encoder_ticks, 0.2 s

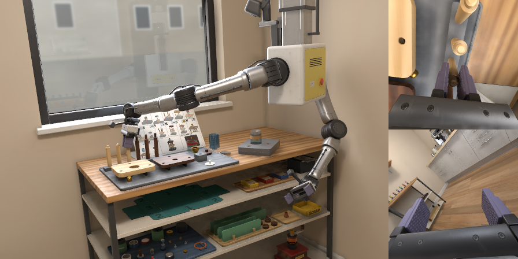R joints -29 -6 -57 58 -60 44 -129, -97 238 682, -7 100 5, 85 8 -52, 94. L joints 72 46 -79 45 68 -73 -111, 646 565 915, 10 24 -96, 92 -39 0, 19. Torso joints 451. Base. Camera -733 1728 1344, 62 -76 -21, -78 -62 -6
1722,1983,1396,2703,1363,2552,577,94,2863,2571,1148,2557,2825,1213,783,19,451,0,0,2048

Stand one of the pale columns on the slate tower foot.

1722,1982,1396,2703,1363,2552,577,94,2868,2571,1149,2557,2824,1207,781,0,451,0,0,2048
